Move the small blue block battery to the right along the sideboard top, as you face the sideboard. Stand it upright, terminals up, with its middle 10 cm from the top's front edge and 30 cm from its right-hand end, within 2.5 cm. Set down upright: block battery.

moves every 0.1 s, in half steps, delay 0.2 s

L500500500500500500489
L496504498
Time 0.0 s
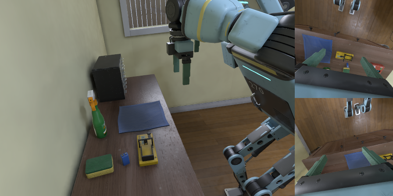C529 R550557472500600500511500401111e591512537 L523561395500600500511500401110e564525332

L490510495499498503479
L475520487498494504500
L461532479497492507490
L444546471498490508500
L430556463497488511489
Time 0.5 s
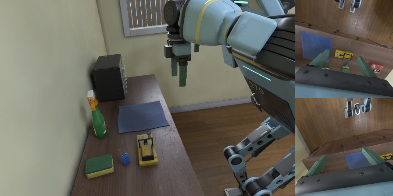C529 R550557472500600500511500401111e591512537 L519564393498600499513499401081e564526332

L421566457496486512500
L417568457495484515489
L417568457495484515500e487530501
L417566457495484515490e485530507
L417568457495484515500e483536511
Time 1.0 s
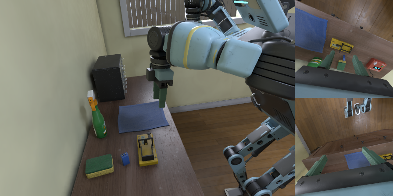C529 R550557472500600500511500401111e591512537 L499580383487599495526498403056e560535330

L417570457495486515500
L420572458495486515500
L425572459495484515500
L434566466497486514500
L448554473497490511500
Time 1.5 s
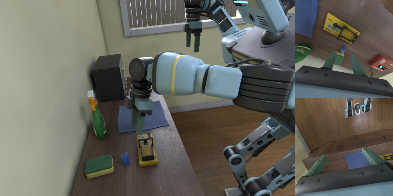C529 R550557472500600500511500401111e591512537 L477599371476596488540498408046e555545334

L463540483496492509500
L478526490
L488514496500498504500
hold
hold
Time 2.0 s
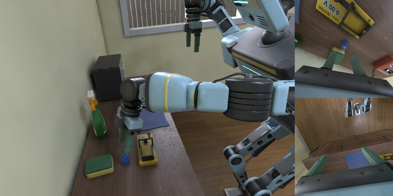C529 R550557472500600500511500401111e591512537 L466611365470594484547500412046e551555339

hold
L500508500
L499518503500498500500
L499534503499496498500
L500544504497494499500
L502546503
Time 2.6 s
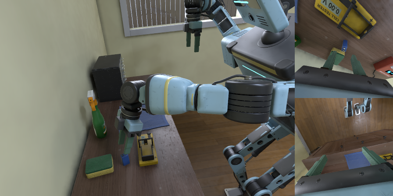C529 R550557472500600500511500401111e591512537 L466613365470594484548500412046e551556339

L501538502500498500500
L500530500
L498520501
L500510500
hold
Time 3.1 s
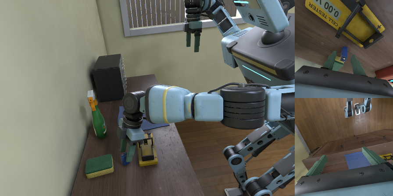C529 R550557472500600500511500401111e591512537 L466623366471594482551499414046e550561341

hold
L500500500
L500500500500500500460
L500500500500500500460
L500500500500500500464
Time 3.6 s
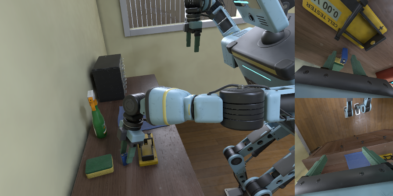C529 R550557472500600500511500401111e591512537 L466625366471594482550499414046e550562341

hold
hold
hold
L500498500
L500490500
L500476500
